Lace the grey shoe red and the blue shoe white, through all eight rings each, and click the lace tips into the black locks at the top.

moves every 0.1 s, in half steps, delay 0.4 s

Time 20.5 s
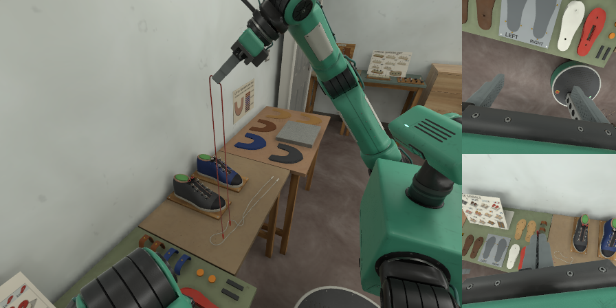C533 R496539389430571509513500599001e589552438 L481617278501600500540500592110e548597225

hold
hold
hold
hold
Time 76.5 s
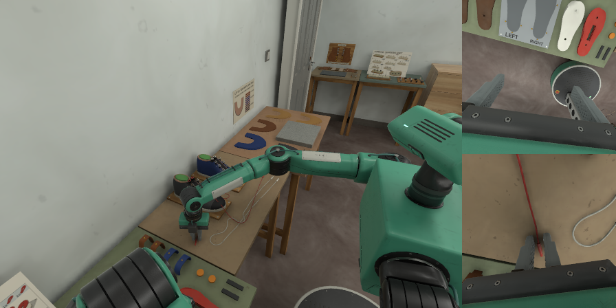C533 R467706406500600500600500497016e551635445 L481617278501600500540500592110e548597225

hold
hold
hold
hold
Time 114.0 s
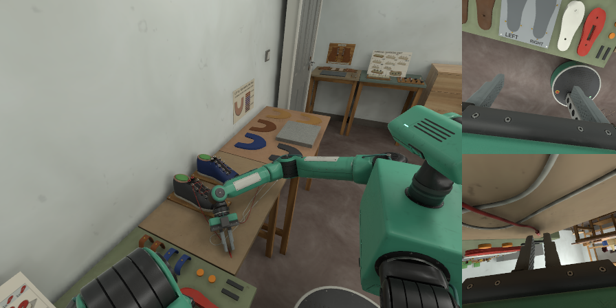C533 R502702389523561425596500529015e570664474 L481617278501600500540500592110e548597225

R502504501
R502504501
R502498501
hold
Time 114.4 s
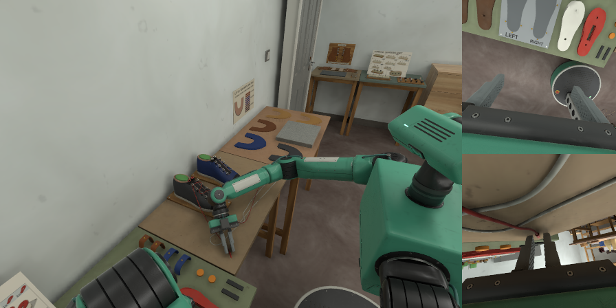C533 R502704388526561425595499532015e569665473 L481617278501600500540500592110e548597225

hold
hold
hold
hold
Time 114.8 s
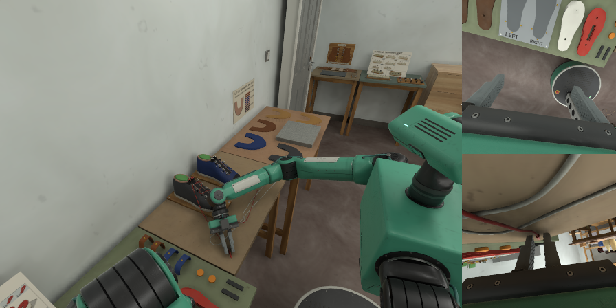C533 R502704388526561425595499532015e570665473 L481617278501600500540500592110e548597225

hold
hold
hold
hold
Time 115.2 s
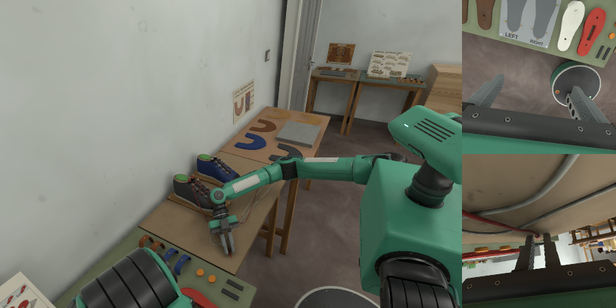C533 R502704388526561425595499532015e570665473 L481617278501600500540500592110e548597225

hold
hold
hold
hold
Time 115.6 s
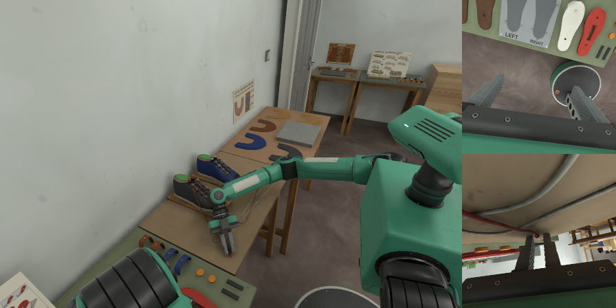C533 R502704388526561425595499532015e569665473 L481617278501600500540500592110e548597225

hold
hold
hold
hold
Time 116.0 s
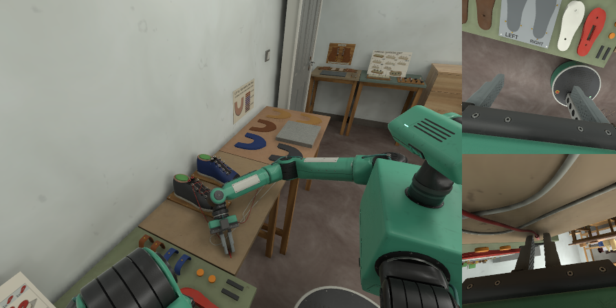C533 R502704388526561425595499532015e569665473 L481617278501600500540500592110e548597225

hold
hold
hold
R502498501500500500485
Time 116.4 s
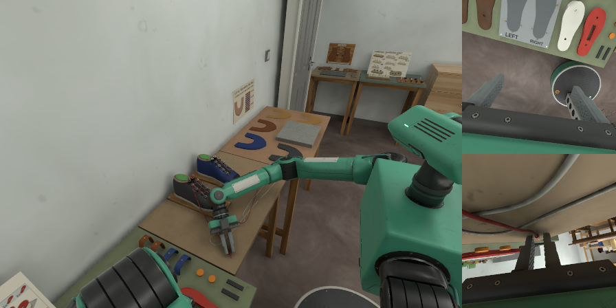C533 R502704388526561425595499532015e569665473 L481617278501600500540500592110e548597225

hold
hold
hold
R504494499502500501500
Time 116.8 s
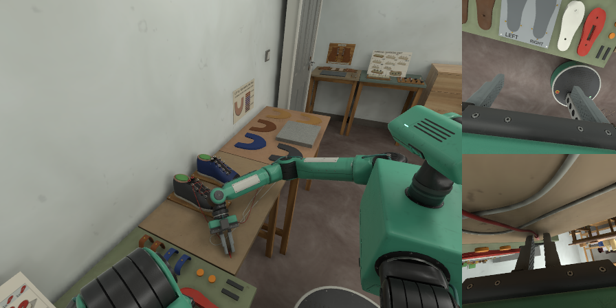C533 R502704388526561425595499532015e569665473 L481617278501600500540500592110e548597225

R504478499510500506500
R502458501521500509500
R500442502530498511500
R497430505534494512500
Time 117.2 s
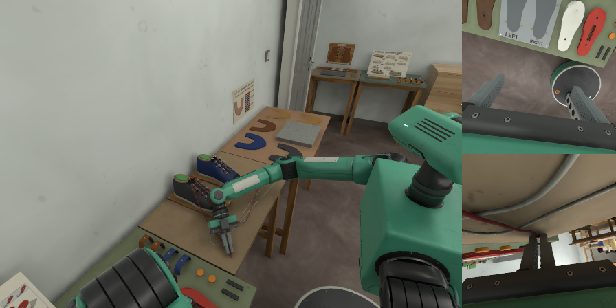C533 R502704388526562426595499532006e569665473 L481617278501600500540500592110e548597225

R485418516535488516500
R474412529535480518500e467398475
R465406540535474518500
R456406548533472518500
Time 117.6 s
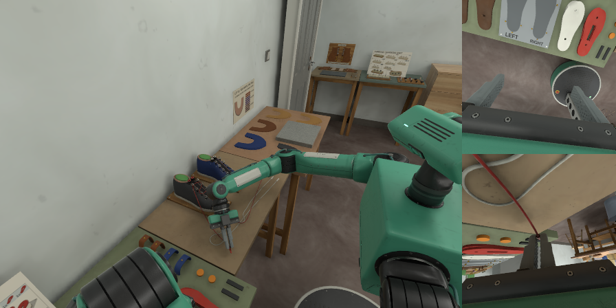C533 R501692388521577440594500534006e566652474 L481617278501600500540500592110e548597225

R450410554533470518500
R445418559534472520500
R440432566533478523500
R436444574531480525500e494440467
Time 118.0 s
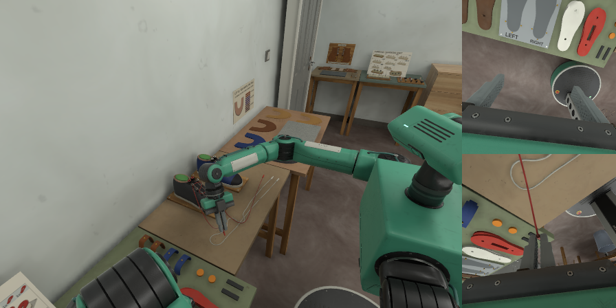C533 R493673396518592466586502550006e560631468 L481617278501600500540500592110e548597225

R434454581530480528500e498450476
R430462582528482530500e500464482
R428478582529482532500e499478488
R430490583529480532500e501488498
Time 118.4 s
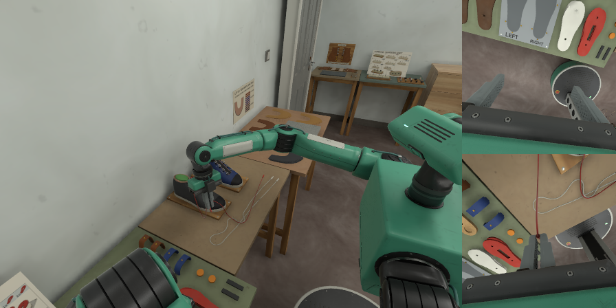C533 R480658410507599491576501566006e557616460 L481617278501600500540500592110e548597225

R433500585529480532500e506498509
R441512587525482533500e511508526
R460520586522484532500
R478524584520484530500
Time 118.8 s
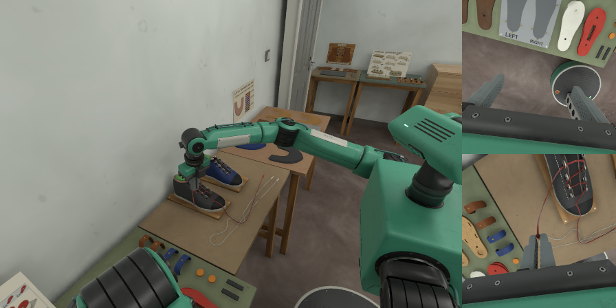C533 R464652427485598512565501576006e558609458 L481617278501600500540500592110e548597225

R497526577517486525500
R507528570512488522500
R512526563511490520500
R512528557510492516500e535514549
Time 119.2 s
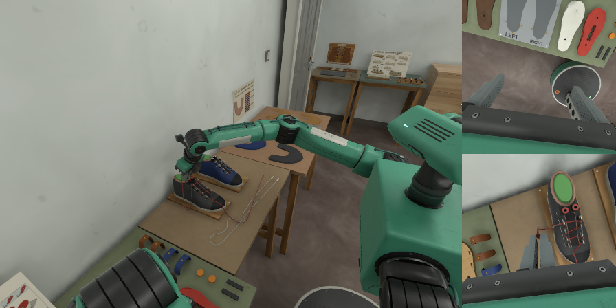C533 R454656446461589525554500584006e562611467 L481617278501600500540500592110e548597225

R509530537504494509500
R506528515501498504500
R503516503
R502504500
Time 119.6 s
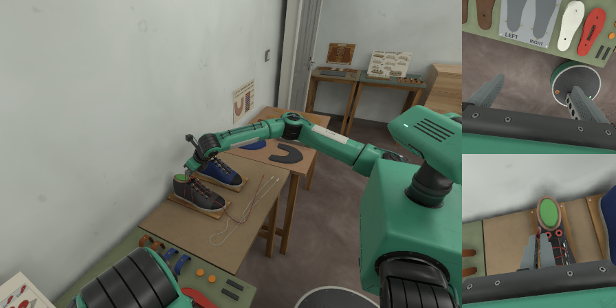C533 R456662459447580528547500588006e570614481 L481617278501600500540500592110e548597225

hold
hold
hold
R500504502500496500500
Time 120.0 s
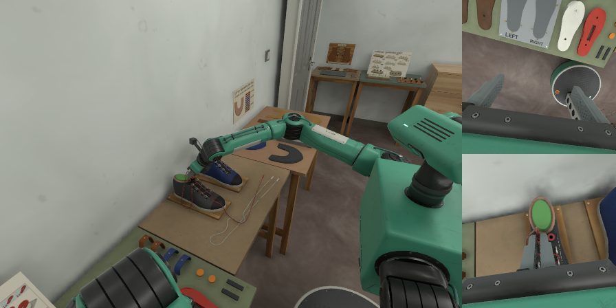C533 R456666461445579528546500589006e571616483 L481617278501600500540500592110e548597225

R500510500500494500500
R500512500
R502510500
R502508500
R502508501
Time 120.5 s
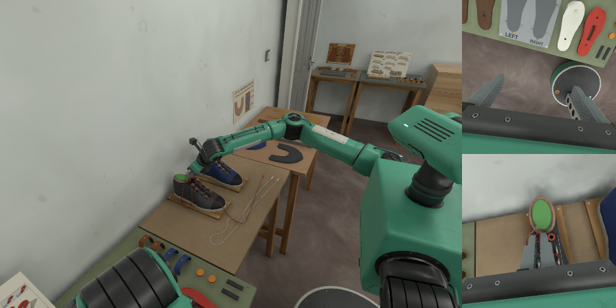C533 R456667461445579527545500589006e571617483 L481617278501600500540500592110e548597225

R502508501
R504508501
R502508501
R502506501
